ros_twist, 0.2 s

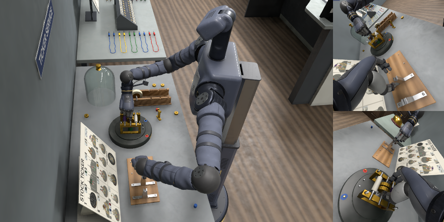R 438 -38 127, 0 1 -100, -17 99 1, 10, tips 15 30 124, 16 65 125, 6 45 63, -10 43 56, -22 42 51. L 321 308 118, 0 0 -100, -24 97 0, 38, tips 15 -21 124, 24 -73 125, 6 -73 125, -10 -40 66, -21 -39 60. Base. Camera 251 1100 1311, -1 -72 -70, -99 -7 8

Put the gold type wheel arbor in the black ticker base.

right_twist: {linear: {x: 0.000, y: 0.000, z: 0.000}, angular: {x: 0.00, y: 0.00, z: 0.00}}
right_gripper: {position: 0.000}
right_thumb: {thumb_x: 0.000, thumb_y: 0.000, thumb_z: 0.000}
right_index: {index_x: 0.000, index_y: 0.000, index_z: 0.000}
right_middle: {middle_x: 0.000, middle_y: 0.000, middle_z: 0.000}
right_ring: {ring_x: 0.000, ring_y: 0.000, ring_z: 0.000}
right_little: {little_x: 0.000, little_y: 0.000, little_z: 0.000}
left_twist: {linear: {x: 0.000, y: 0.000, z: 0.000}, angular: {x: 0.00, y: 0.00, z: 0.00}}
left_gripper: {position: 0.052}
left_thumb: {thumb_x: 0.000, thumb_y: 0.087, thumb_z: 0.006}
left_index: {index_x: -0.018, index_y: -0.088, index_z: 0.006}
left_middle: {middle_x: -0.005, middle_y: 0.106, middle_z: -0.109}
left_ring: {ring_x: 0.000, ring_y: 0.000, ring_z: 0.000}
left_little: {little_x: 0.000, little_y: 0.000, little_z: 0.000}
cmd_vel: {linear: {x: 0.000, y: 0.000}, angular: {z: 0.00}}
